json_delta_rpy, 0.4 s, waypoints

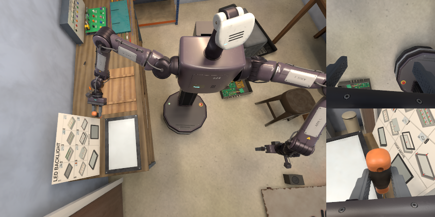R 253 -677 956, 87 -10 -49, -12 -99 0, 32. L 439 457 896, 0 0 -100, 0 -100 0, 110. Base. Camera 485 -183 1903, -29 -4 -96, -4 100 -3

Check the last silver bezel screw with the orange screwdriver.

{"right": {"position": {"x": -0.2, "y": 1.2, "z": -5.0}, "rotation": {"roll": 0.6, "pitch": 0.8, "yaw": -14.8}, "grip": 0.00}, "left": {"position": {"x": 0.4, "y": -0.6, "z": 0.3}, "rotation": {"roll": 0.0, "pitch": 0.1, "yaw": 0.0}}}
